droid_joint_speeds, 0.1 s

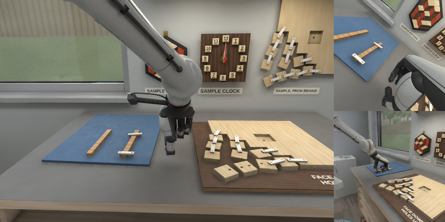R joints 57 4 122 34 40 -85, 416 -367 57, -2 0 -100, 96 -26 -2, 6, tips 24 47 155, 25 87 157, 9 62 105, -14 57 93, -30 56 84. Torso joints 524. Base. Camera -145 -185 389, 90 -28 -32, -30 -95 -1

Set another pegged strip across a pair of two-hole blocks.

[-0.54, -0.32, 0.38, 0.11, -0.54, 0.74, 0.95, 0.000, 0.000, 0.000, 0.000, 0.000, 0.000, 0.000, 0.000, 0.000, 0.000, 0.000, 0.000, 0.000, 0.000, 0.000, 0.000, 0.000, 0.000, 0.00]
